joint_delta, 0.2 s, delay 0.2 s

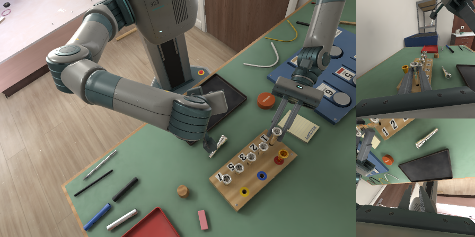R joints 113 24 -110 65 -25 101 -119, 597 -106 173, -55 40 -73, -40 -89 -19, 24. L joints 111 31 -131 93 -111 -17 37, 776 18 97, 47 -84 -27, -87 -50 3, 20. Torso joints 541. Camera 944 -270 735, -50 9 -86, 45 88 -17

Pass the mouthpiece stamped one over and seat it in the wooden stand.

L476503509495503498482480
